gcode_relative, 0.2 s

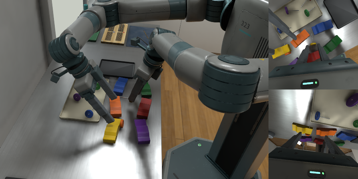R 569 -161 880, -46 30 -84, -55 -84 0, 106. L 447 -200 863, 15 -24 -96, -84 -54 0, 39. Camera 894 416 1491, -46 -64 -62, -85 53 8

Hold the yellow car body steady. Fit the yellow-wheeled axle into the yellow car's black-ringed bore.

T1 G91 G1 X13.7 Y21.1 Z-1.9 A0.9 B1.4 C-3.8 S105.8
T2 G91 G1 X0.3 Y0.1 Z-0.1
